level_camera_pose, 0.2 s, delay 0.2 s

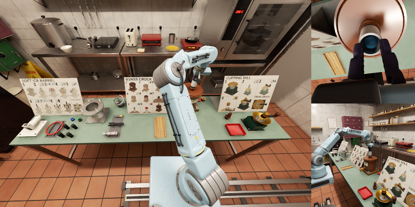R 275 436 618, -1 97 26, 100 1 1, 23. Base. Head 0 49. Camera 721, 0 75 66, 100 0 0
R569609404499597526600501501023 B500500500 E500500

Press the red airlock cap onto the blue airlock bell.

R570603406501597524600501494063
